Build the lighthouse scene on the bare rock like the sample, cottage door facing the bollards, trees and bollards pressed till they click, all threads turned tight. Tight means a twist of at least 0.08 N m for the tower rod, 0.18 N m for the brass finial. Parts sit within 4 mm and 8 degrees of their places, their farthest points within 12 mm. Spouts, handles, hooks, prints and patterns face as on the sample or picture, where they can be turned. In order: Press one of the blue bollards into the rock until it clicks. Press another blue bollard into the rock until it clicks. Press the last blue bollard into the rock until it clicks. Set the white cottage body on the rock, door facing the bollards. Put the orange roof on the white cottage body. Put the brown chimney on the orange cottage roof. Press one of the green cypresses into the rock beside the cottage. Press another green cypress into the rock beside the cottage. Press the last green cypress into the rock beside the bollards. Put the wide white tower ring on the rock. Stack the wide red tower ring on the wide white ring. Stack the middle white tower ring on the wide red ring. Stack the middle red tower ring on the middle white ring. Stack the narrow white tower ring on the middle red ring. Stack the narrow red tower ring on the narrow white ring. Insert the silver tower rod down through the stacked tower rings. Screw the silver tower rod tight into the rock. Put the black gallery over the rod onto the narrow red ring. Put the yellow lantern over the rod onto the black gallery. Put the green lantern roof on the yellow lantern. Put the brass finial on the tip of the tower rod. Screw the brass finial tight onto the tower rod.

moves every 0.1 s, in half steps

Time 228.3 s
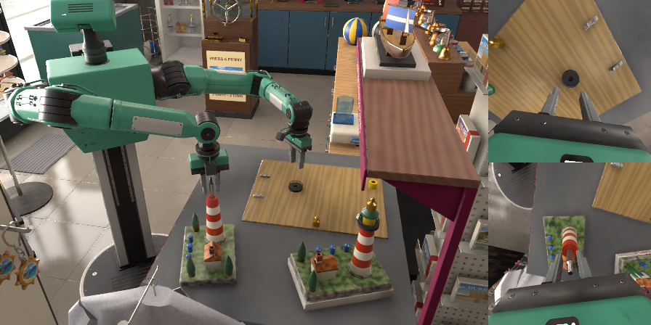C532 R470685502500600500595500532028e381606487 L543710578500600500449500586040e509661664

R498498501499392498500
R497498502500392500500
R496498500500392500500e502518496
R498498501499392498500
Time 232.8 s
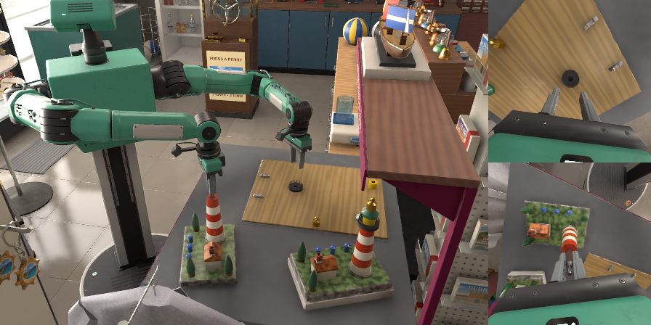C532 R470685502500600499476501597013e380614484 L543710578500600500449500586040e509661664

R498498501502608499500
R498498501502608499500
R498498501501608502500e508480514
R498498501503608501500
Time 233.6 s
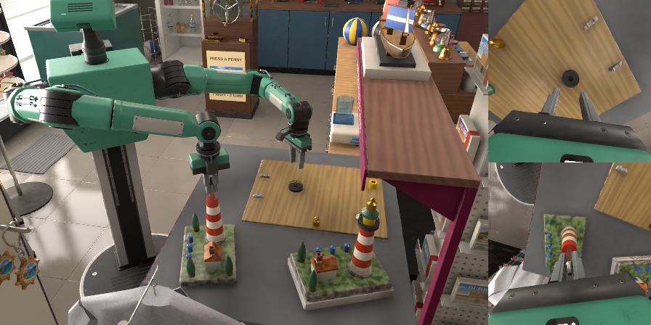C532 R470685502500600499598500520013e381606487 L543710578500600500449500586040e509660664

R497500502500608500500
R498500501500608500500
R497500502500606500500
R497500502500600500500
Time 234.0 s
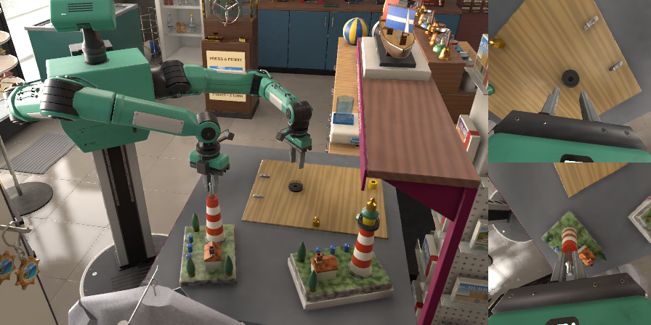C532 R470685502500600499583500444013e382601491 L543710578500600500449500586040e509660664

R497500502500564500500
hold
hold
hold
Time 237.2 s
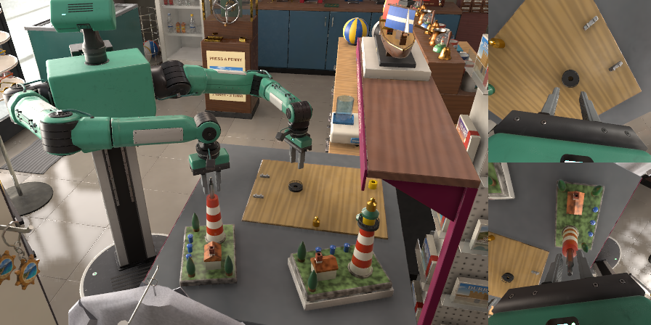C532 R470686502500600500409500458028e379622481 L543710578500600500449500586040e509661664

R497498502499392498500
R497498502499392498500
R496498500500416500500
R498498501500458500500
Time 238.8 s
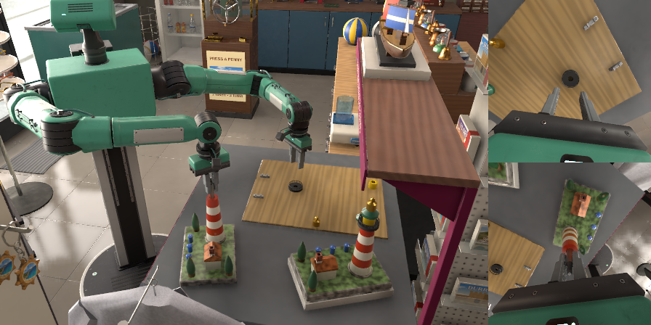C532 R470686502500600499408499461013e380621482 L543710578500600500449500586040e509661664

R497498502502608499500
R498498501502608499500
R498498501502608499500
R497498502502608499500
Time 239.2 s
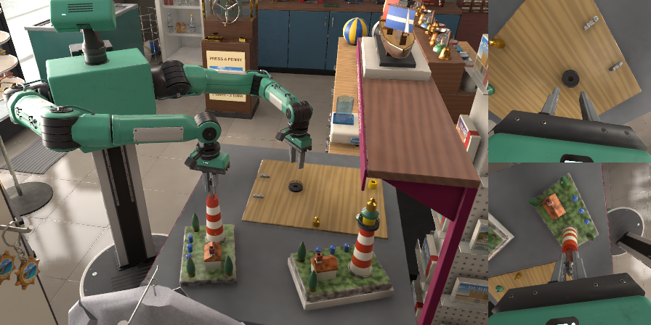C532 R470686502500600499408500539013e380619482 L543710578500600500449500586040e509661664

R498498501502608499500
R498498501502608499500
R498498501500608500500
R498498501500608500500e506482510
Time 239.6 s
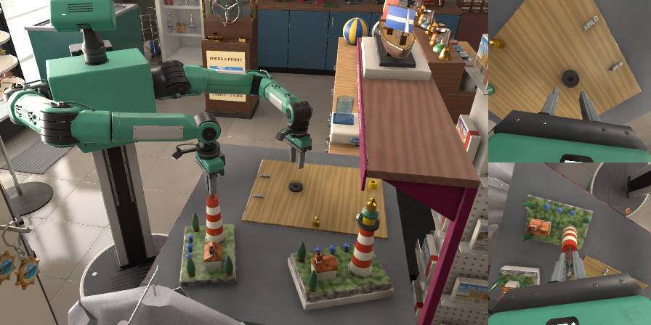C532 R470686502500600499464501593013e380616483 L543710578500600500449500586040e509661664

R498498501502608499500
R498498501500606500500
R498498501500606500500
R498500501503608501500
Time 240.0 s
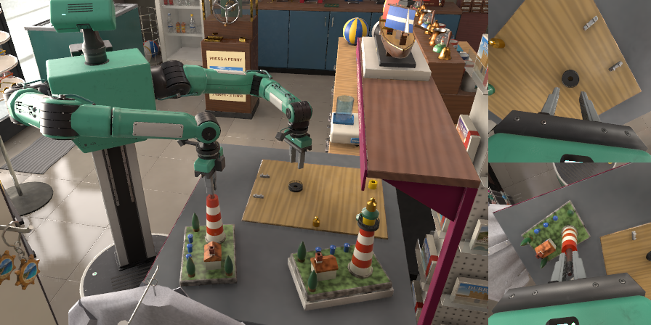C532 R470686502500600499542501591013e380612485 L543710578500600500449500586040e509661664

R498500501503608501500
R498500501503608501500
R498500501502608499500e509476516
R498500501500608500500
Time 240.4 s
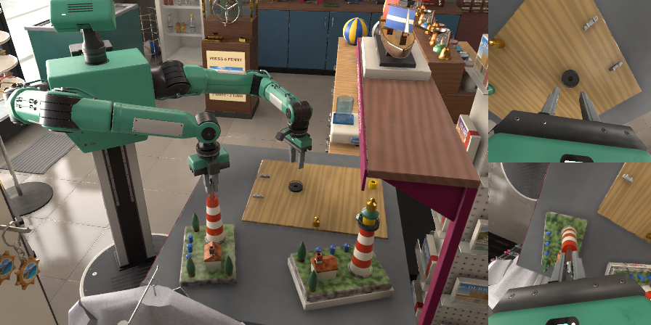C532 R470686502500600499595500533013e381607487 L543710578500600500449500586040e509661664

R498500501500608500500
R498500501502608499500
R497500502502608499500
R497500502500608500500
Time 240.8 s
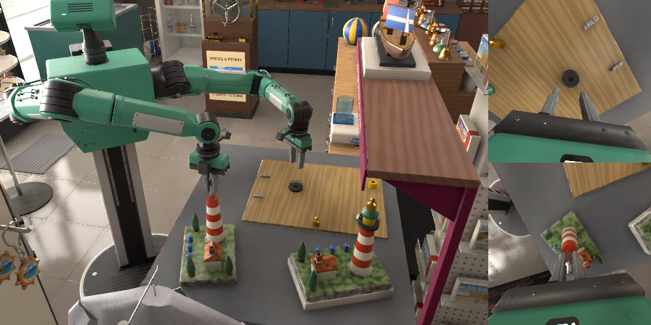C532 R470686502500600500589500454013e382602490 L543710578500600500449500586040e509660663

R497500502501584502500
R497500502500542500500
R497500502500510500500
hold
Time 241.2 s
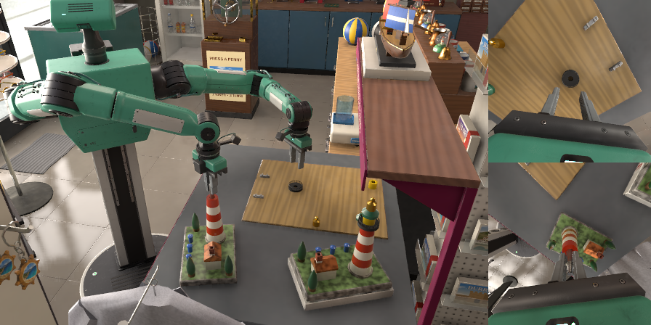C532 R470686502500600500565500424013e382599492 L543710578500600500449500586040e509660663

hold
R497500502500498500515
hold
hold
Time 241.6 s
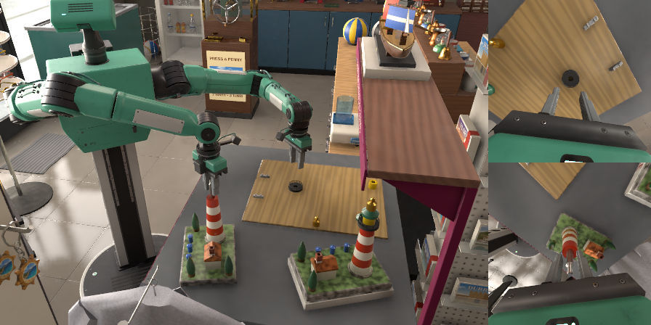C532 R470686502500600500566500425028e383599492 L543710578500600500449500586040e509661664

hold
R496498500500476500500
R497498499500434500500
R497498499499404498500
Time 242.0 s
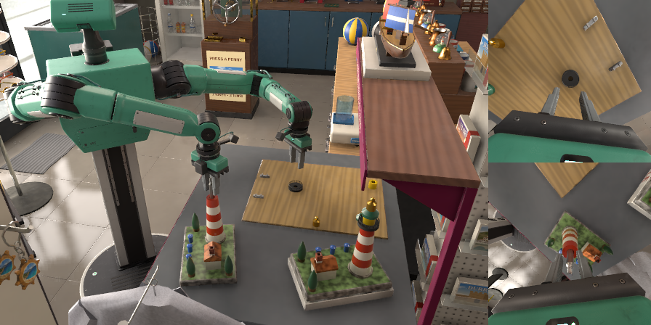C532 R470686502500600500581500441028e382601491 L543710578500600500449500586040e509661664

R496498500499394498500
R497498502500392500500
R498496501500392500500
R498496501499392498500
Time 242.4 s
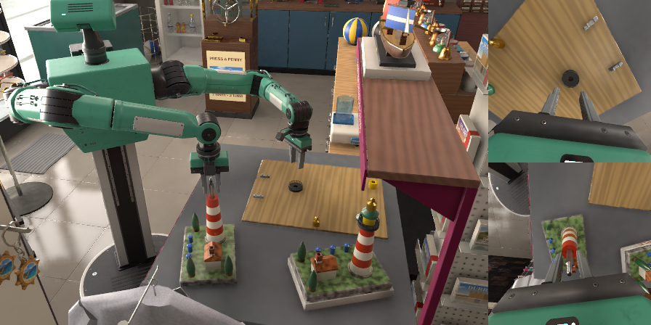C532 R470686502500600500599500517028e381607487 L543710578500600500449500586040e509661664

R496498500499392498500
R497498502499392498500
R497498502500394500500
R498498501500392500500
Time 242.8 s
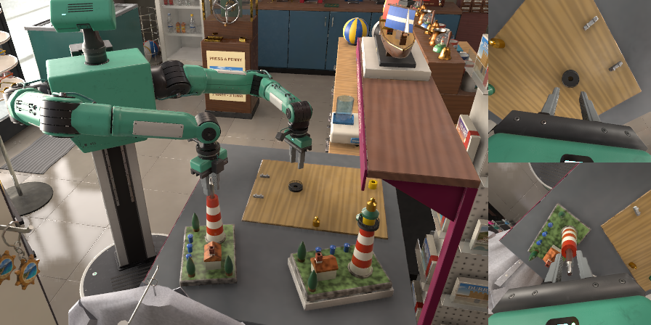C532 R470686502500600500557500582028e380611485 L543710578500600500449500586040e509661664

R498498501499392498500
R496498500499392498500
R496498500499392498500e501514497
R496500500499394498500
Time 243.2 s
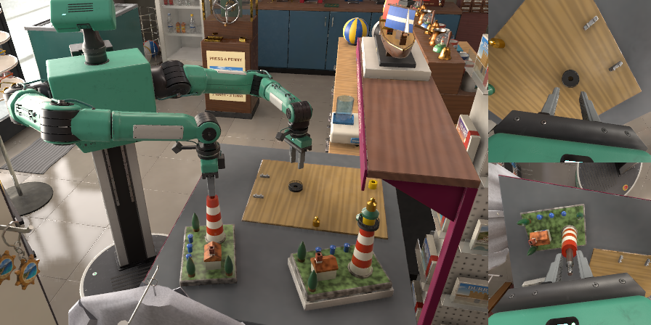C532 R470686502500600500480500598028e380615483 L543710578500600500449500586040e509661664

R498498501500394500500
R498498501500392500500
R498498501499392498500
R497498502499392498500
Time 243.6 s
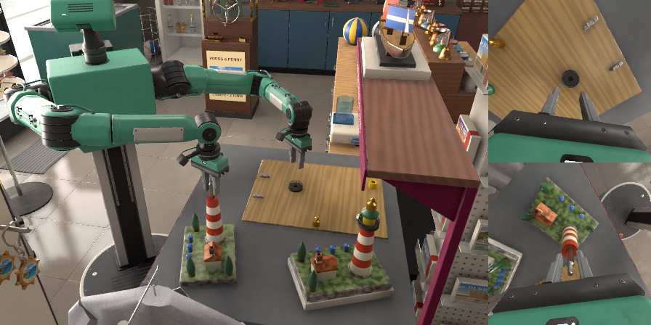C532 R470686502500600500416500554028e379619482 L543710578500600500449500586040e509661664

R497498502499392498500
R497498502500392500500
R497498502498392501500
R498498501497392499500
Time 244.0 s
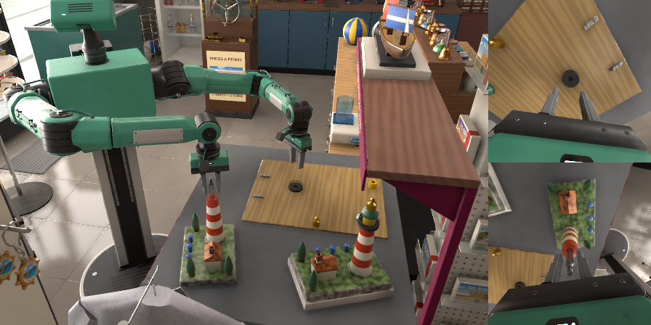C532 R470686502500600500403500477028e379622482 L543710578500600500449500586040e509661664

R497498502499392498500
R496498500500392500500
R496498500500394500500e504506502
R498498501500416500500
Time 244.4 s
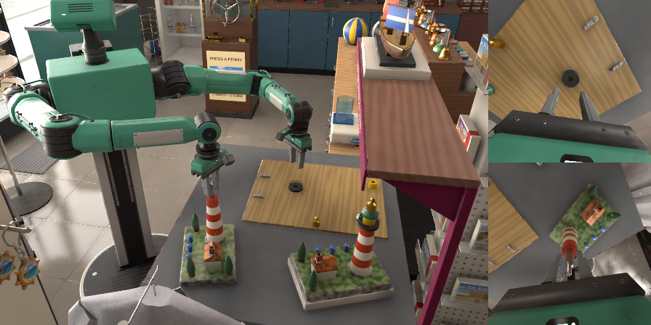C532 R470686502500600500449500414028e379624481 L543710578500600500449500586040e509661664

R498496501499458498500
hold
hold
R497498502500500500472
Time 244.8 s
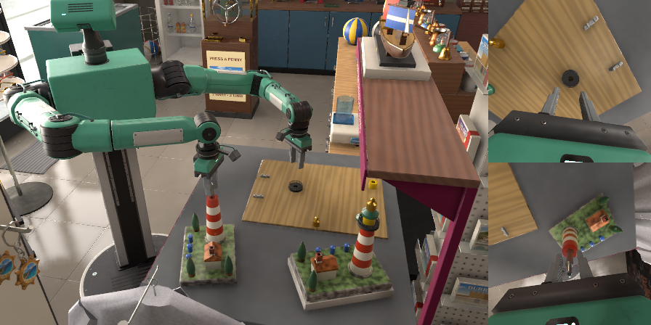C532 R470686502500600500466500406028e379624481 L543710578500600500449500586040e509661664

hold
hold
hold
R497498499500524500500
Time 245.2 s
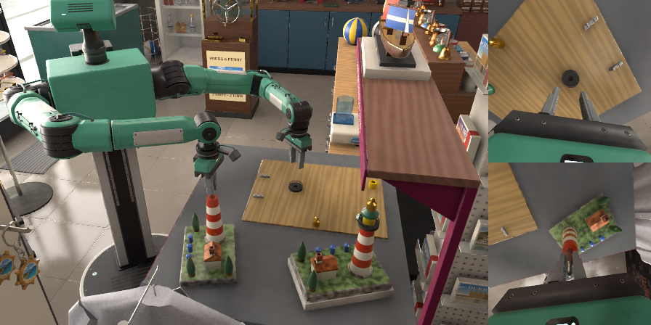C532 R470686502500600500466500406013e379624481 L543710578500600500449500586040e509661664

R497498499500568500500
R497498502501598502500
R497500502503606501500
R497500502502608499500
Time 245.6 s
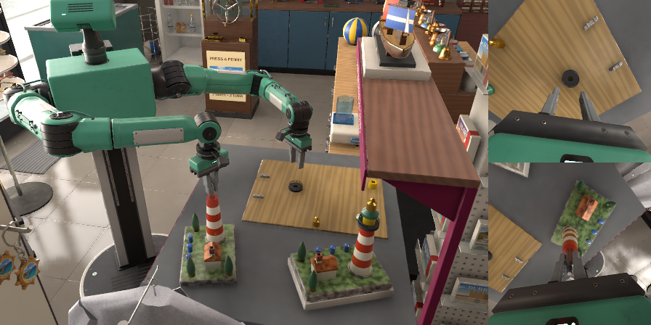C532 R470686502500600499418499443013e379622481 L543710578500600500449500586040e509661664

R497500502502608499500
R498500501503608501500
R498500501502608499500
R497500502502608499500
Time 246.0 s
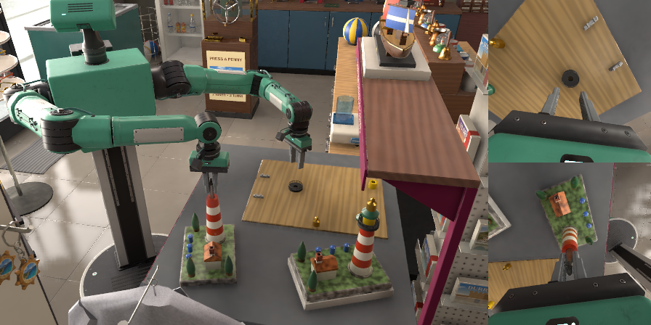C532 R470686502500600499402500520013e380620482 L543710578500600500449500586040e509661664

R498500501502608499500e504484507
R498500501502608499500
R498500501500608500500
R498500501500608500500
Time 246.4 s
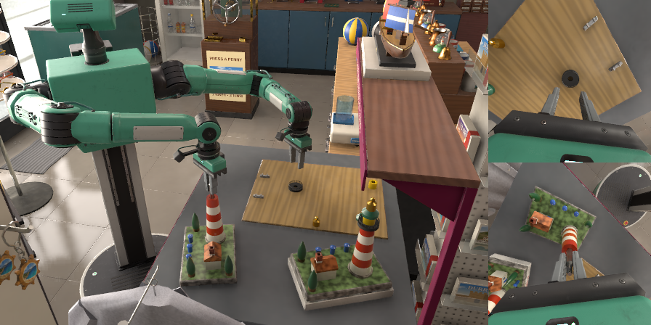C532 R470686502500600499447500585013e380616483 L543710578500600500449500586040e509661664

R498500501502608499500
R498500501500608500500
R498500501500606500500
R498500501502606499500
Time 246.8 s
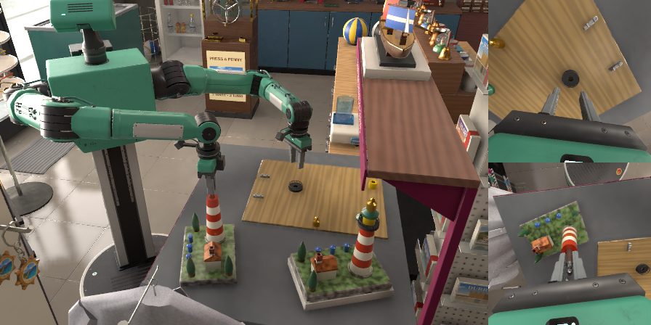C532 R470686502500600499523501597013e380613484 L543710578500600500449500586040e509661663

R498500501502608499500
R498500501503608501500
R498500501503608501500
R498500501503608501500
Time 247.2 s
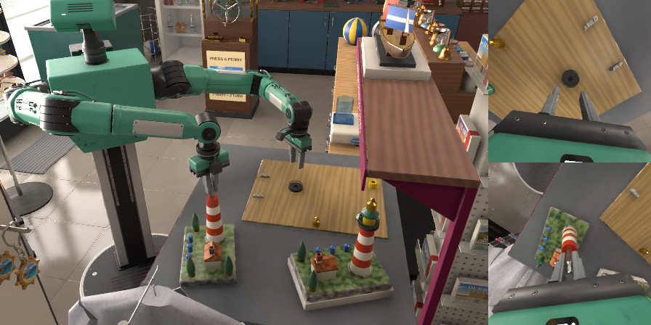C532 R470686502500600499586500551013e381609486 L543710578500600500449500586040e509661663

R498500501500608500500e509480516
R497502502500608500500
R497502502500608500500
R497502502500608500500
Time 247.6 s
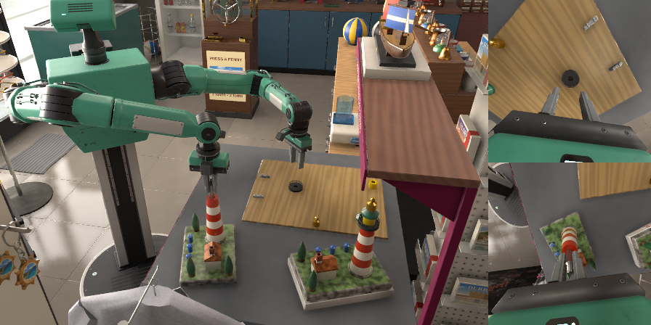C532 R470686502500600499596500473013e381604488 L543710578500600500449500586040e509660663

R498502501502606499500
R497502502500584500500
R497502502500542500500
hold
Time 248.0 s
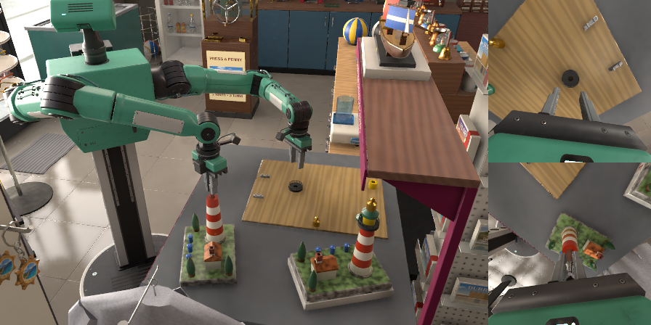C532 R470686502500600499565499424013e382601491 L543710578500600500449500586040e509661663

hold
R497502502500498500515
hold
hold
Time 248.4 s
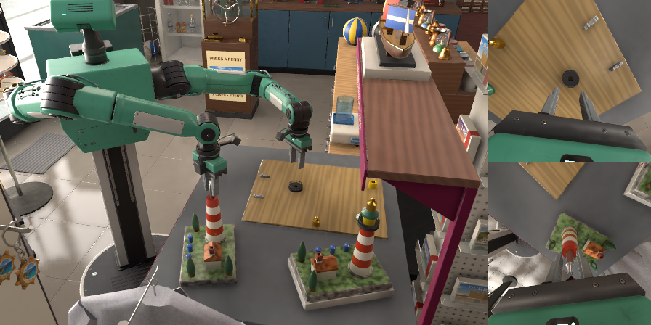C532 R470686502500600499565500424028e382601491 L543710578500600500449500586040e509661664

hold
R497496502500492500500
R498496501500456500500
R497498499500418500500
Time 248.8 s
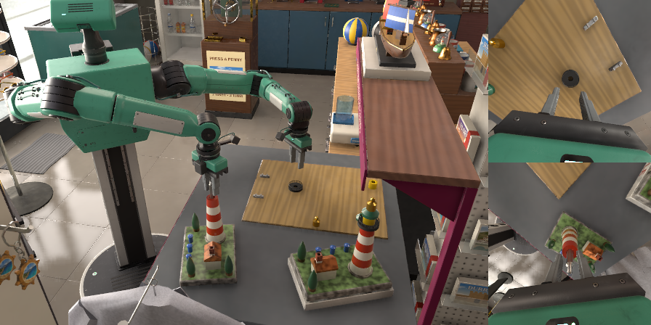C532 R470686502500600500575500434028e382602490 L543710578500600500449500586040e509661664

R496498500500400500500
R496498500499398498500
R497498502499396498500
R498498501499396498500e501518495
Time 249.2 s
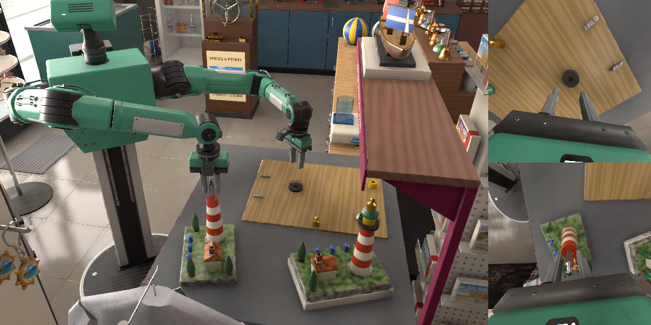C532 R470686502500600500600500504028e381607487 L543710578500600500449500586040e509661664

R498498501500396500500
R498496501500396500500
R497498502499396498500
R496498500499396498500
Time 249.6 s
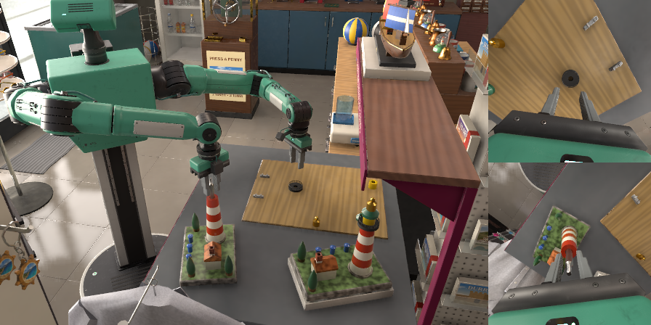C532 R470686502500600500569500573028e380611485 L543710578500600500449500586040e509661664

R496498500499396498500
R498498501500396500500
R498498501500398500500
R497498502499398498500
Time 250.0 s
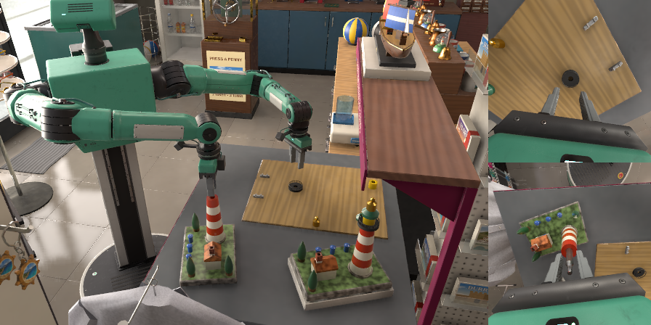C532 R470686502500600500499500600028e380615484 L543710578500600500449500586040e509661664

R496498500499396498500
R496498500500396500500
R498498501500396500500
R498498501499396498500
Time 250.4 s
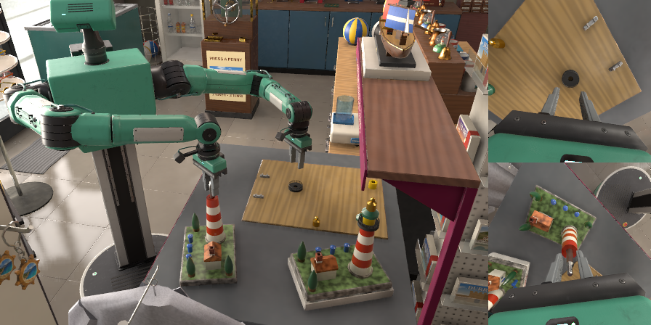C532 R470686502500600500429500571028e380619482 L543710578500600500449500586040e509661664

R498498501499396498500
R497498502500396500500e504508502
R497498502500396500500
R497498502499396498500
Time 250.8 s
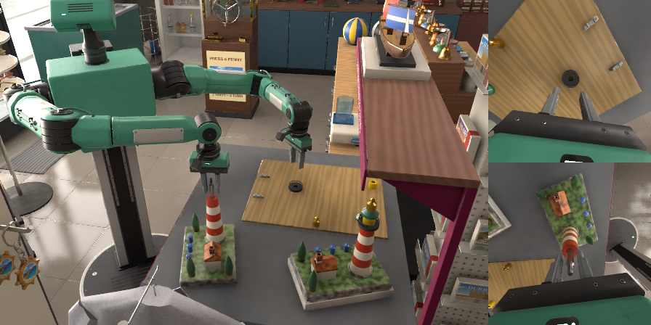C532 R470686502500600500400500501028e380620482 L543710578500600500449500586040e509661664

R497498502499396498500
R496498500499396498500
R497498499500396500500
R498498501498396501500
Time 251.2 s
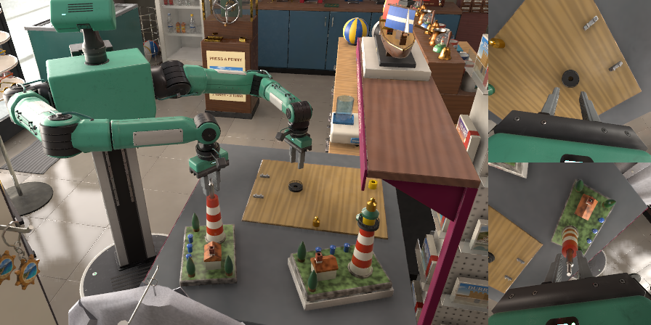C532 R470686502500600500428500431028e379623481 L543710578500600500449500586040e509661664

R497498502497396499500
R497498502499402498500
R496498500500440500500
R498498501500478500500
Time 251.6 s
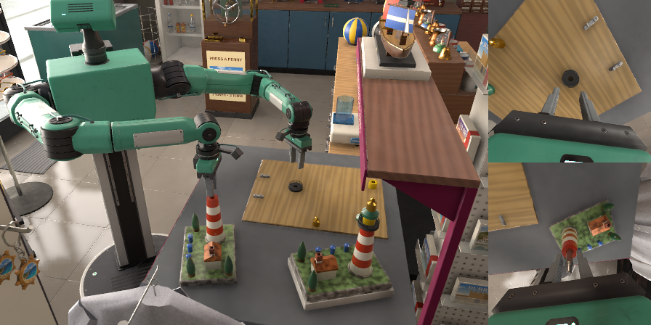C532 R470686502500600500484500401028e379625481 L543710578500600500449500586040e509661664

hold
R497498502500500500472
hold
hold
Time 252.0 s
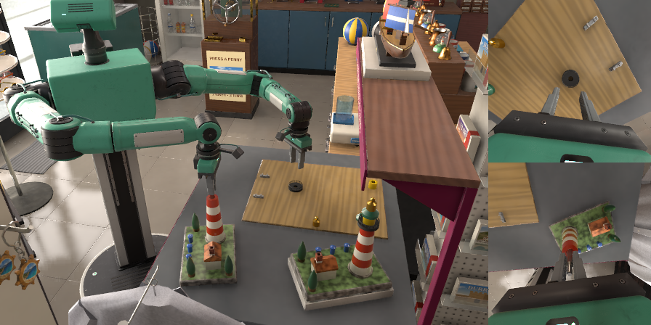C532 R470686502500600500486500401013e379625481 L543710578500600500449500586040e509661664

hold
R496498500500508500500
R496498500500546500500
R496498500502586499500
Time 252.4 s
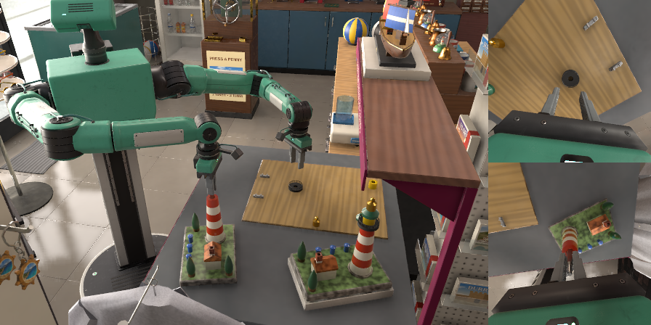C532 R470686502500600499472499404013e379625481 L543710578500600500449500586040e509661664

R497498502502606499500
R497498502502610499500
R497498502502610499500e506488506
R497498502502610499500
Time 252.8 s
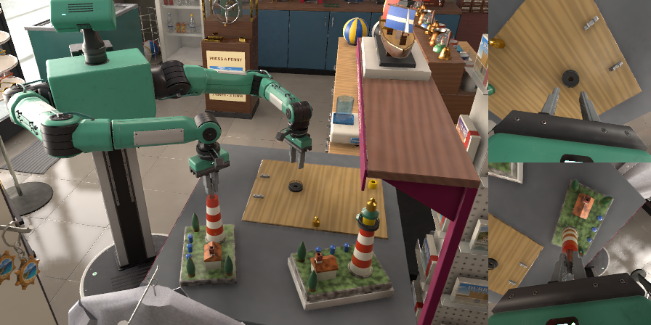C532 R470686502500600499412499453013e379622481 L543710578500600500449500586040e509661664

R497498502502610499500
R497498502502610499500
R497498502502610499500
R499498503502610499500
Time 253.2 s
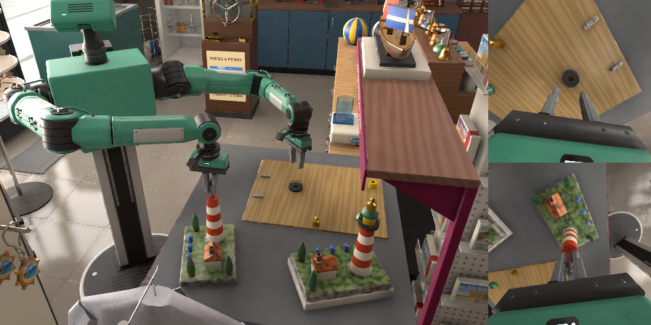C532 R470686502500600499406500533013e380620482 L543710578500600500449500586040e509661664

R499498503502610499500
R498498501502610499500
R498500501502610499500e504484507
R499500503502610499500
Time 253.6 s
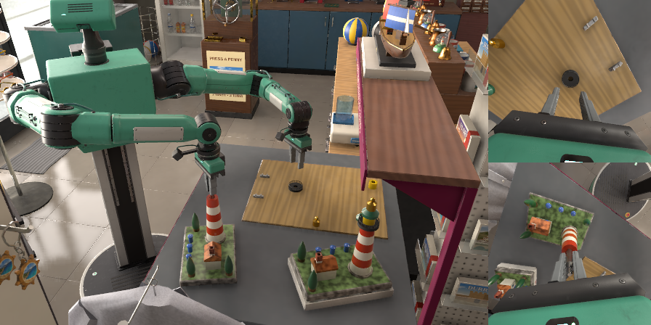C532 R470686502500600499459500591013e380617483 L543710578500600500449500586040e509661664

R498500501500610500500
R498500501500610500500
R498500501502610499500
R498500501502610499500
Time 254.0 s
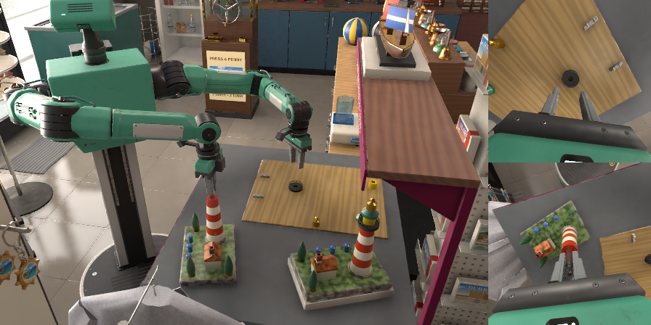C532 R470686502500600499539501592013e380613484 L543710578500600500449500586040e509661663

R498500501502612499500
R498500501502610499500
R498500501502610499500
R498500501502610499500
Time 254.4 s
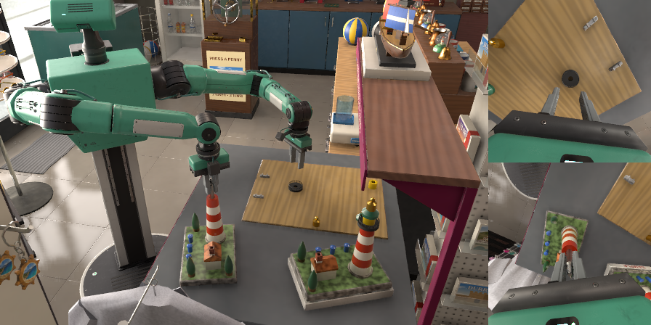C532 R470686502500600499594500534013e381609486 L543710578500600500449500586040e509661664

R498500501502610499500
R498500501502608499500
R498500501502592499500
R497500502500568500500
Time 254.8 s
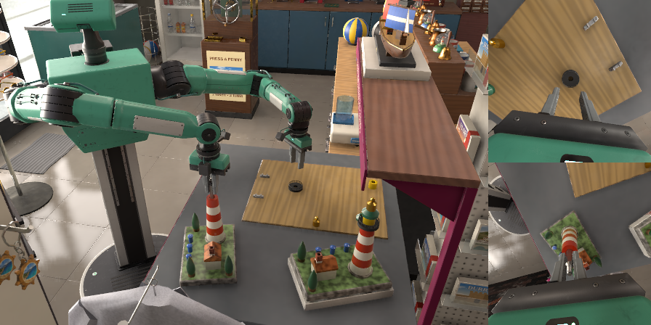C532 R470686502500600500592500461014e381605488 L543710578500600500449500586040e509661663

R498500501500546500500
R497500499500530500500
R496500500500516500500
hold
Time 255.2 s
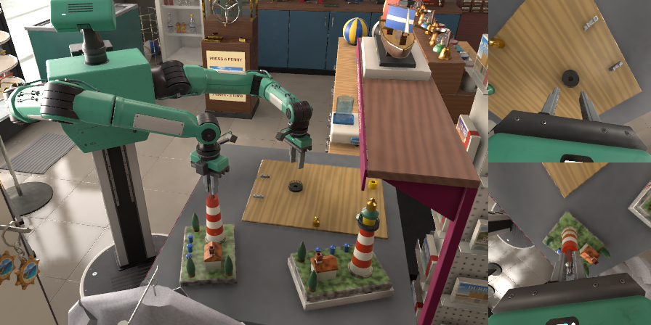C532 R470686502500600500580500440013e382603489 L543710578500600500449500586040e509661664

hold
R497500502500500500515 L497482502500498500500
R497496502 L497470502500496500500
R498480501 L498478501500486500500
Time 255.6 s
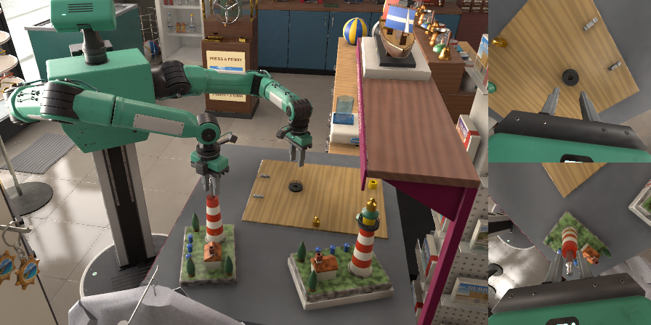C532 R470686502500600500580500440028e382603489 L543707578500600500448500585040e509661663

R497456499 L498494501500476500531
R496434500 L498512501500470500500
R492420498e490460510 L497524502500468500500
R474424483 L497530502500466500500
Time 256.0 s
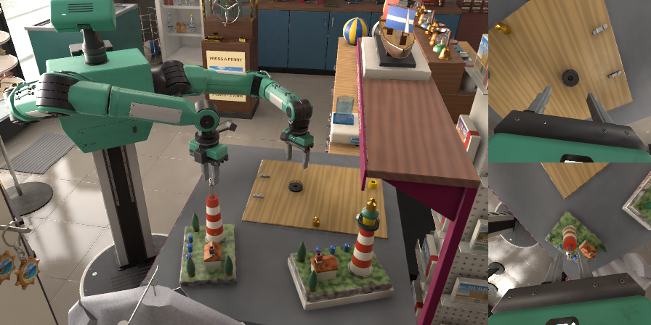C532 R470674502500600500580500440028e379597490 L543710578500600500431500573071e509661663

R453438467 L498532501497466499500
R432464449 L499532498499466498500
R419480440 L497534499500468500500
R415490436 L497540499500468500500
